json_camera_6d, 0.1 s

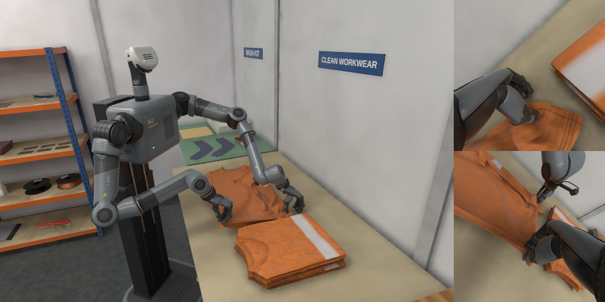R -22 284 1172, -2 94 35, 96 -8 28, 0, tips 17 38 125, 24 53 125, 6 52 126, -13 47 121. L 310 279 1308, -4 93 35, -96 5 -26, 38, tips 16 -20 123, 26 -74 124, 6 -74 124, -15 -74 121. Base. Camera 791, -6 -92 -38
{"right": {"position": [-0.022, 0.284, 1.172], "rotation": [-0.288, -0.341, 0.895, 0.957, -0.083, 0.276], "gripper": 0.000, "thumb": [0.017, 0.038, 0.125], "index": [0.024, 0.053, 0.125], "middle": [0.006, 0.052, 0.126], "ring": [-0.013, 0.047, 0.121]}, "left": {"position": [0.310, 0.279, 1.308], "rotation": [0.263, 0.353, -0.898, -0.964, 0.055, -0.260], "gripper": 0.038, "thumb": [0.016, -0.020, 0.123], "index": [0.026, -0.074, 0.124], "middle": [0.006, -0.074, 0.124], "ring": [-0.015, -0.074, 0.121]}, "base": [0.000, 0.000, 0.000]}

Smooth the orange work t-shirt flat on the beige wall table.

{"right": {"position": [-0.023, 0.284, 1.172], "rotation": [-0.288, -0.341, 0.895, 0.958, -0.082, 0.276], "gripper": 0.000, "thumb": [0.019, 0.060, 0.117], "index": [0.023, 0.042, 0.121], "middle": [0.006, 0.043, 0.122], "ring": [-0.013, 0.048, 0.121]}, "left": {"position": [0.309, 0.275, 1.305], "rotation": [0.267, 0.353, -0.897, -0.963, 0.062, -0.262], "gripper": 0.038, "thumb": [0.016, -0.020, 0.123], "index": [0.026, -0.074, 0.125], "middle": [0.006, -0.074, 0.124], "ring": [-0.015, -0.072, 0.121]}, "base": [0.000, 0.000, 0.000]}
